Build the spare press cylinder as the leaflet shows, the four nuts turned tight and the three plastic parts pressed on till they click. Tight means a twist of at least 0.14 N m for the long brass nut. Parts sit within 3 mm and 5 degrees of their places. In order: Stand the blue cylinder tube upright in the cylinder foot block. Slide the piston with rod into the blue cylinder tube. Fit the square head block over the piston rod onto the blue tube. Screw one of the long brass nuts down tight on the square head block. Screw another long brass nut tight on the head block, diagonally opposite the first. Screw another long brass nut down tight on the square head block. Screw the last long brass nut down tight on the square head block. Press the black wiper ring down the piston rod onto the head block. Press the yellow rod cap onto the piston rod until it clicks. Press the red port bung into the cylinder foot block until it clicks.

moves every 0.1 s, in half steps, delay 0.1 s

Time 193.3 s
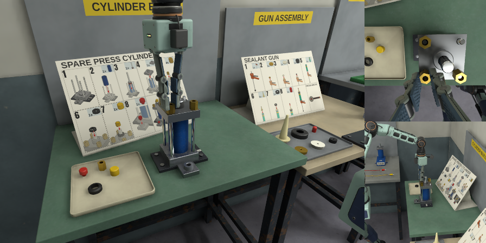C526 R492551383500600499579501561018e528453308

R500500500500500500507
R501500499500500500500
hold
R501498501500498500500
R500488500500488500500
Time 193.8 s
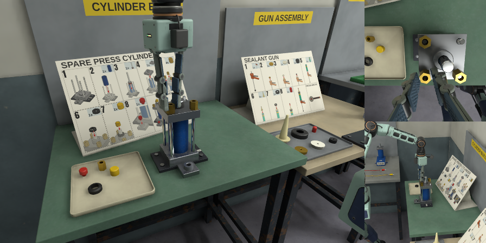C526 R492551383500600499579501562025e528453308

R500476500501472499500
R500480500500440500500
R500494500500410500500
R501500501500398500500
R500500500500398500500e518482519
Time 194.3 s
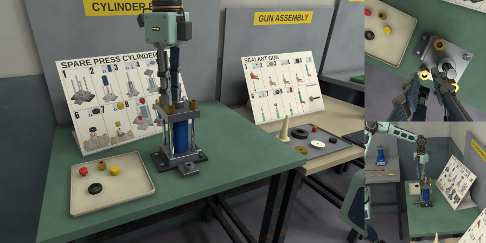C526 R492547383500600500527500596025e533447312

R500500500500396500500
R499500499500394500500
R500500500500396500500
R500500500500394500500
R500500500500396500500
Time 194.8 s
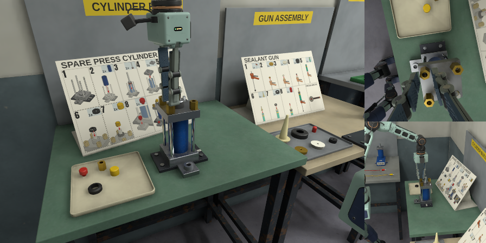C526 R492548383501600500434500575025e539442318

R500498500500398500500
R500500500500398500500e516490517
R500500500500396500500
R500500500499396499500
R500500500499394499500
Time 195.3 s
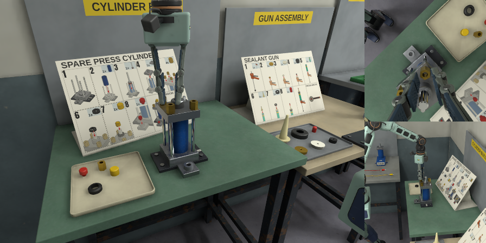C526 R492547382501600501401501486025e545439324

R500500500500396500500
R500500500500398500500
R500500500500396500500
R500500500500394500500e514494517
R503500500500398500500
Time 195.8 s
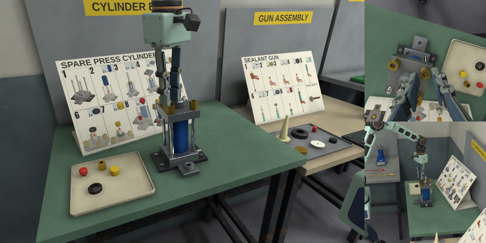C526 R492547383500600501459501409025e550436330

R500502500500404500500
R500514500499426499500
R500524500499456499500
R500520500500482500500
hold
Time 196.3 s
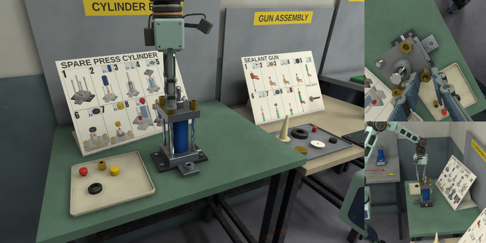C526 R492551382500600500514500401025e551437334

R500500500500500500500
hold
R501498501500500500484
hold
hold
R499500501
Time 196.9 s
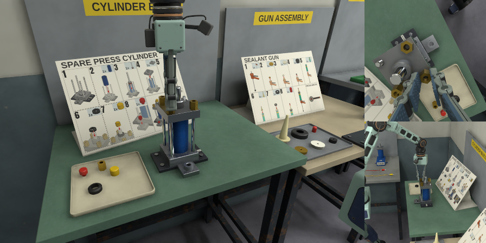C526 R492551382500600500514500401019e551437334

hold
hold
R499500501500522500500
R499500501500564500500
R499500501501592501500e484504477
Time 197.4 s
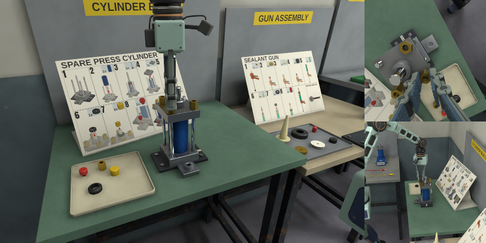C526 R492551382500600500501500400018e550437333

R499500501501598501500
R500500503500600500500
R500500503500600500500
R500500503503600500500
R500500503501600499500e481510474
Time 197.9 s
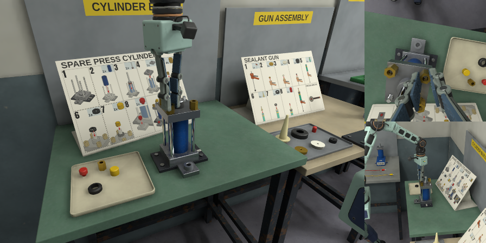C526 R492551382500600500420500440018e546439327

R500500503500602500500
R500500503501600499500
R501500504501600499500
R501500504501602499500e477514472
R501500504501600499500
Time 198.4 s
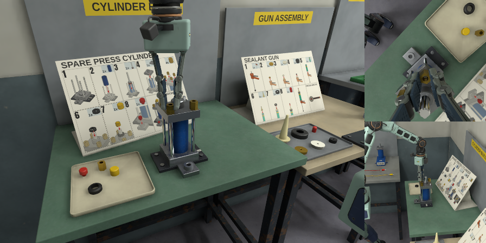C526 R492551382500600500405500530018e540442321

R501500504501598499500
R501500504501602499500
R503500503501602499500
R503500503501602499500e474522472
R503500503501600499500
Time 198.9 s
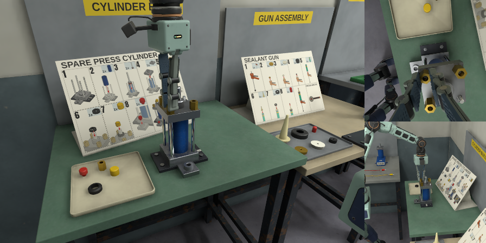C526 R492551382500600499468501595018e535446315

R503500503501590499500
R501500501501566499500
R501500501501548499500
R501500501500540500500
R501500501500534500500
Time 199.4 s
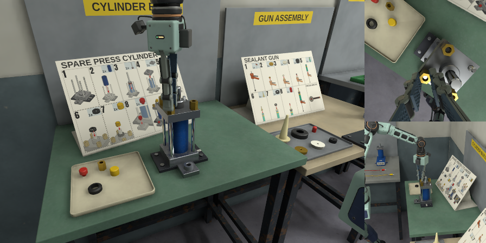C526 R492551382500600500533501594018e531450311

R501500501500526500500
R501500501500518500500
hold
hold
R501500501501504499510
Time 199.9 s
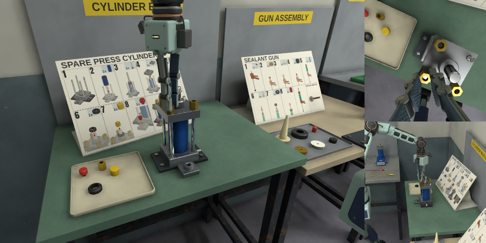C526 R492551383500600499547501588018e530450310

R501500501501504499507
hold
hold
R499498499
R499490499
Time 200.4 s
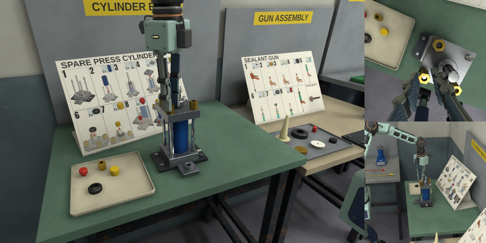C526 R492551383500600500549500587025e530451310

R500480500
R501474499
R501476499e504498496
R500484500
hold
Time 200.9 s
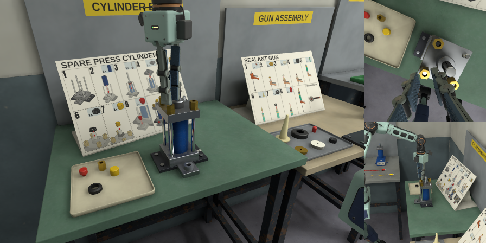C526 R492546383500600500549500587025e532449309

hold
hold
R500500500499456499500
R500500500499410499500
R500500503499394501500
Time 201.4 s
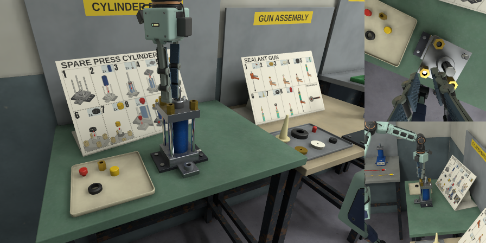C526 R492545383501600500528500596025e534447312

R500500500499392501500
R500500500500394500500e521480519
R500500500500394500500
R501500499500392500500
R500500500500392500500
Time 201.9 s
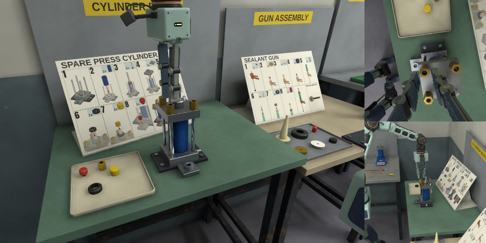C526 R492546383501600500432501574025e540441318

R500500500500394500500
R499498501500394500500e518488519
R500498500500396500500
R499500499500392500500
R500500500500392500500
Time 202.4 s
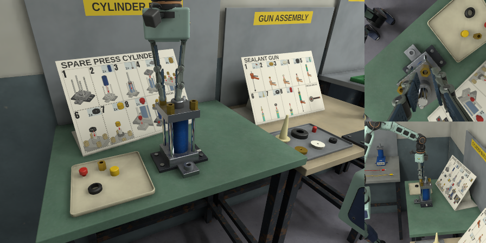C526 R492545383500600501402500482025e546438324

R500498500499398499500
R497484500499430499500
R486476500499462501500
R461500496500474500500
R435532495500470500503e452538510
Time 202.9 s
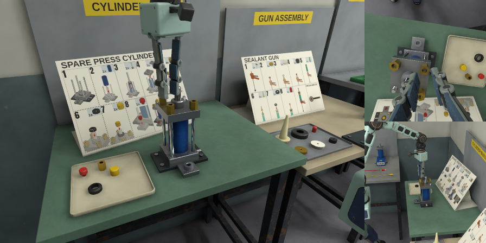C526 R490542383500600501434500424025e547438328

R420550493500466500500
R421550495500466500500
R421550495501468501500
R419550496500468503500
R418550495500466503500
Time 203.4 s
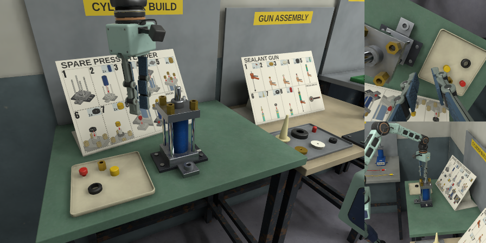C526 R468555381500600501461501408028e532453333

R419550496501466501500
R421550495501466501503
R424552495500468503500
R441558498500468503500
R459566497501468501500
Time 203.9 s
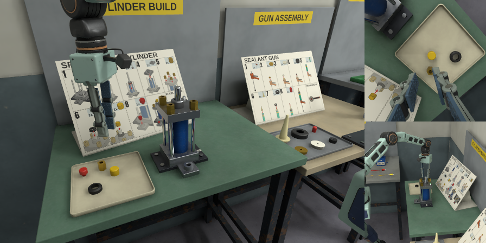C526 R447569379500600500493500400031e520476339

R479558498501476501500
R494542500500484503500
R501520501
R501506501500498500500
hold
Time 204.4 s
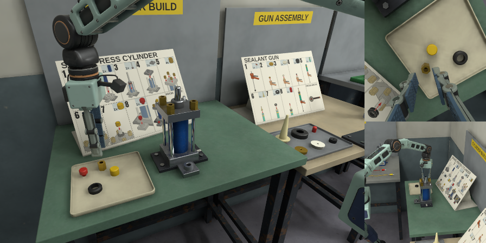C526 R443581379499600500509500400031e517482341

hold
R500514500
R499530499
R499542499
R500542500
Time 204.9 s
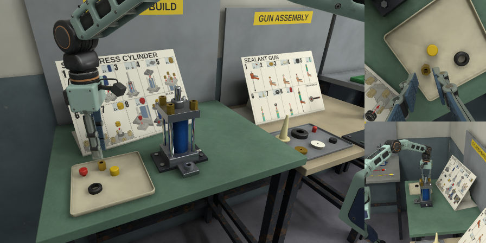C526 R443585379500600500510500400031e517486341

R500534500
R500524500
R500512500
hold
hold
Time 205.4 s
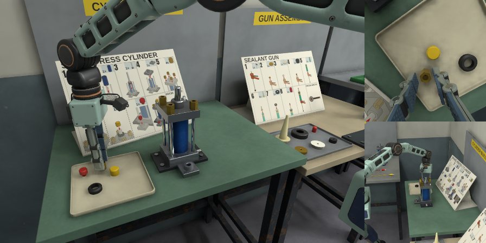C526 R443592379500600500510500400031e516489342

R501500499500500500482
hold
R500500500
hold
hold
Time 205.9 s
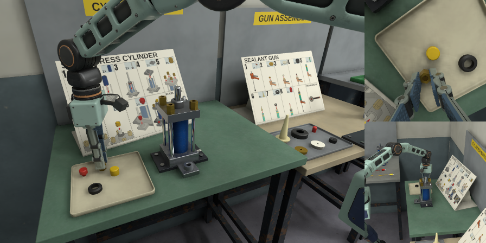C526 R443592379500600500510500400019e516489342

hold
R500500500500500500493
hold
R500500500500500500504
hold
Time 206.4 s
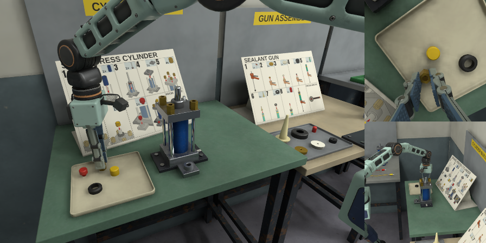C526 R443592379500600500510500400018e516489342

hold
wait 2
R503478506500490500500
R507456516500480500500
R517446539499472501500
R529452560499466499500e520478528
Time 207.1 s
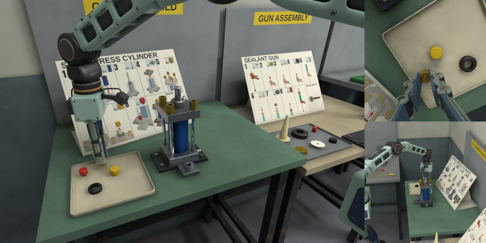C526 R444586381499600501520501402018e518484344

R536454573499462499500
R536454573500462500500
R537452572500462500500
R540452566500462500500
R544454555500464500500
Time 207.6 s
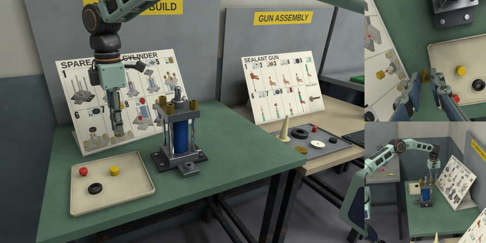C526 R454573401499600500553500415018e525479355

R547452547501464499500
R551452534501462499500
R557454523500462500500
R563454512499464499500
R565452502499462499500
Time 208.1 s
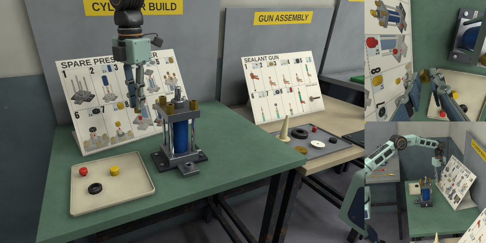C526 R468560411499600500579501439018e536464358

R570452489499462499500
R576452481500462500500
R579452476500462500500
R577454474499464499500
R576458475500464497500
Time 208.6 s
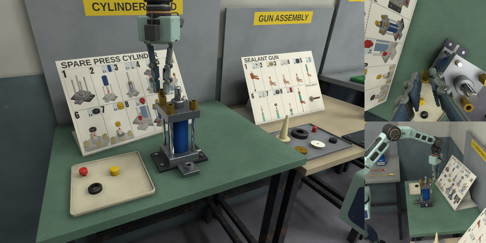C526 R488547407499600500596501471018e553444352

R569466477500464497500
R541494486499472499500
R513522496497480497500e499504501
R500524500
hold
